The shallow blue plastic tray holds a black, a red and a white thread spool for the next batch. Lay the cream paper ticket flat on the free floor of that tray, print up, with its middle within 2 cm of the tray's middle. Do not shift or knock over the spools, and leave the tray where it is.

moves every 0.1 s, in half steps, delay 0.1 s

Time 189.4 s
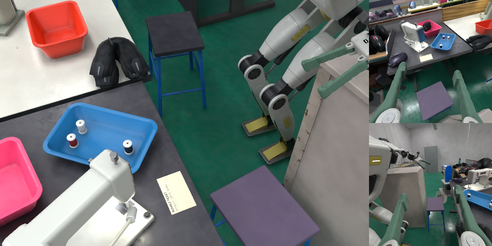C550 R476672569554507416416491446124e488678690 L577676427415550483496526596124e701601477

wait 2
L499502498
L498504494503498500500
L497506490507496500500
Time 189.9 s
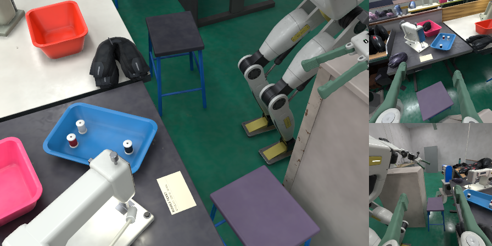C550 R476672569554507416416491446124e488678690 L577676427415550483496526596124e701601477

L496510485510494500500e498512484
L494514482511492502500e499520478
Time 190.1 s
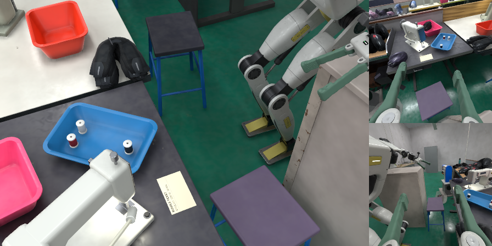C550 R476672569554507416416491446124e488678690 L577676426415550483495525597124e700601475

L492518479512492503500e497520472
L489520476514490502500e492518469
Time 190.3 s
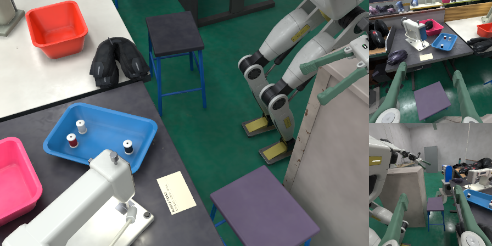C550 R476672569554507416416491446124e488678690 L576678424415550482491520598124e700603473

L487522472518488501500e492522466
L485524469520488500500e490526463
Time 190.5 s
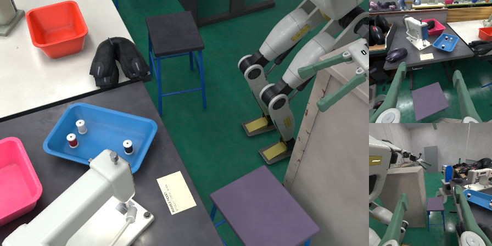C550 R476672569554507416416491446124e488678690 L575680421415550482488514598124e700605470

L483528467520486500500e487528460
L479532465523484501500e484530455
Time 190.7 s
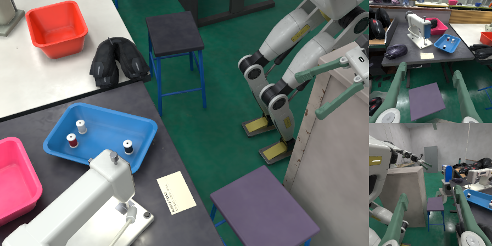C550 R476672569554507416416491446124e488678690 L573683418416551483483506598124e699608465

L477536465524484502500e483532453
L474538465526482501500e480534453
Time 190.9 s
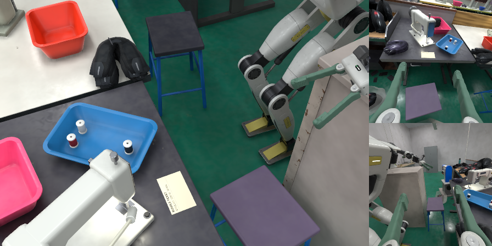C550 R476672569554507416416491446124e488678690 L571687414417552482477497597124e697612460

L471540464527482500500e473536450
L465540463528480501500e469538448
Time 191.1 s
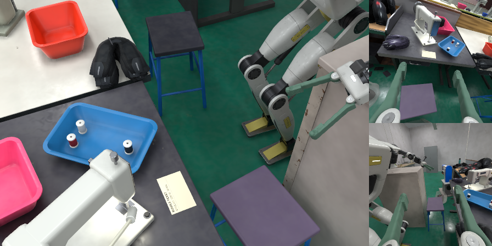C550 R476672569554507416416491446124e488678690 L568691410417553482471487595124e694616455

L463542463528480501500e464538447
L459544465527478500500e462540449
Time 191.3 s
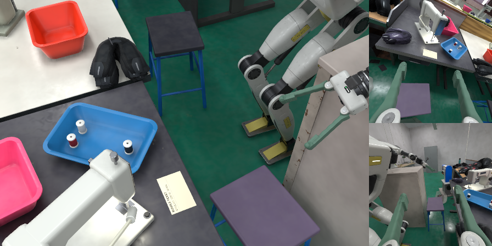C550 R476672569554507416416491446124e488678690 L565695406418555482465477591124e691620449

L455546466529478499500e456540448
L452546469530478500500e453538450
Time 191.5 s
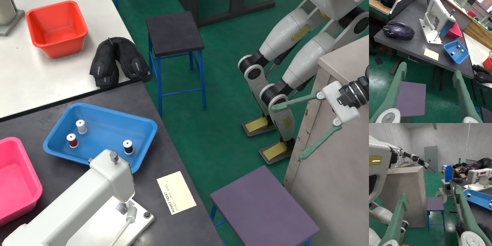C550 R476672569554507416416491446124e488678690 L560700402419556482458467584124e687625443

L449548471529478499500e446538450
L445546473529476499500e443538453
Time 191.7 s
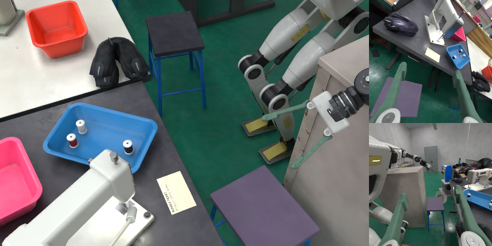C550 R476672569554507416416491446124e488678690 L556704399420558482453459578124e682629437

L441544477529476499500e439536455
L440544480526476498500e433536457
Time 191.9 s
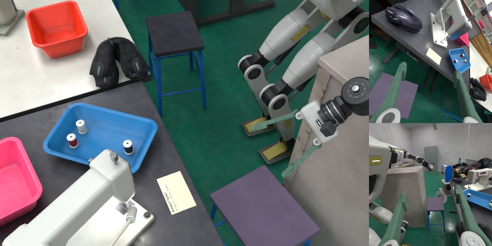C550 R476672569554507416416491446124e488678690 L549711395422561483445449566124e675633432

L437542482526476498500e434534462
L436538485526476498500
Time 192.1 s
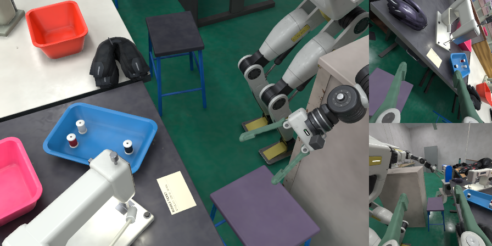C550 R476672569554507416416491446124e488678690 L542716393424563482439442555124e668637427

L437538489525478497500
L434534492522478496500
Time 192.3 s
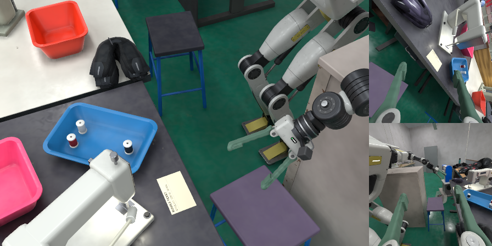C550 R476672569554507416416491446124e488678690 L537719391426564483436438546124e660641423

L434532494520476497500
L435528496519476499500
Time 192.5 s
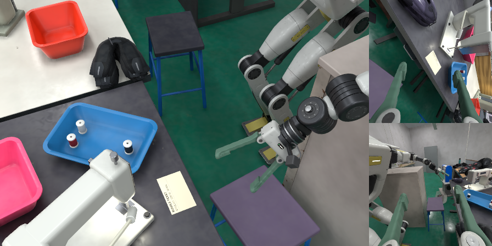C550 R476672569554507416416491446124e488678690 L527724390428567483431435532124e652644419

L436524498519478499500
L438520501518478497500e428512486
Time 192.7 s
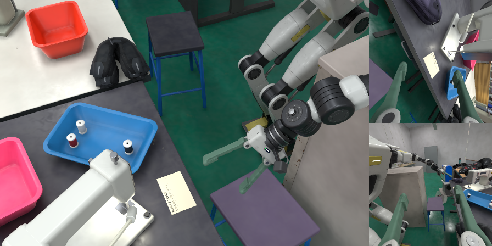C550 R476672569554507416416491446124e488678690 L520728389430569482429433520124e644647417

L441518504516480498500e430508490
L442512503513480500500e435506493
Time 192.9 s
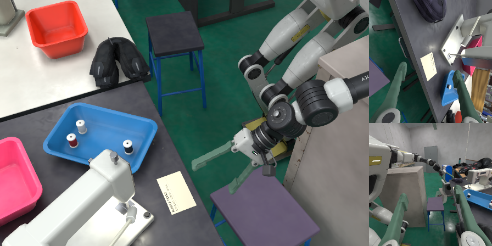C550 R476672569554507416416491446124e488678690 L513730389432571481427433509124e636648415

L446514505512480499500
L448510506512482499500
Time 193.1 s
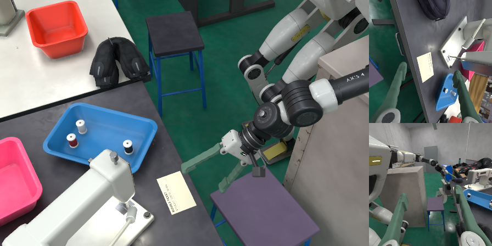C550 R476672569554507416416491446124e488678690 L507732389434572480427432499124e629649415

L452510506510484497500
L456506508509486498500
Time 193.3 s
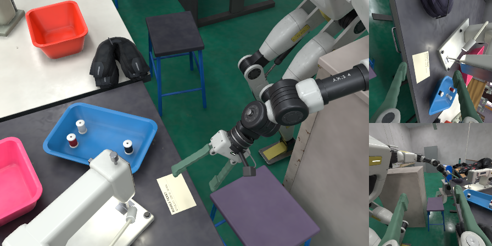C550 R476672569554507416416491446124e488678690 L501733390435573479427433491124e622650414

L459502508507486500500e452498503
L465502506506488501500
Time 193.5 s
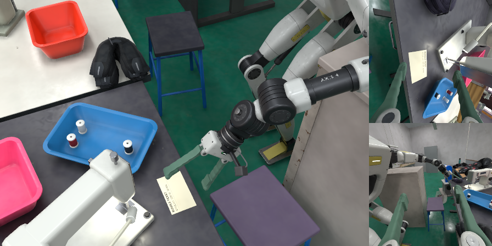C550 R476672569554507416416491446124e488678690 L496734391437574478427433485124e616651414

L468500507506490501500
L475502506506490501500
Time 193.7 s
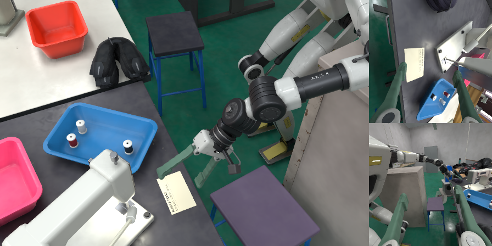C550 R476672569554507416416491446124e488678690 L492734391438575477428434479124e611651415

L479500505503492500500
L484500505502494499500
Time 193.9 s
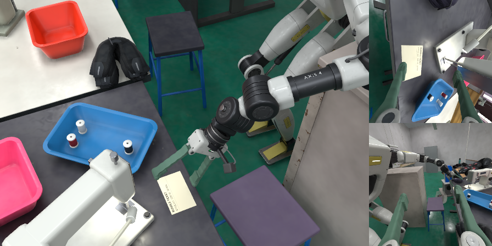C550 R476672569554507416416491446124e488678690 L489734392438575477429434476124e608651415

L487500502503496500500
L491500502501498502500e488494501
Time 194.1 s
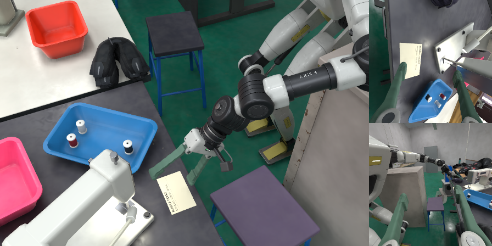C550 R476672569554507416416491446124e488678690 L487734392439576476429435473124e605652416

L497500500500498500500
L500498500
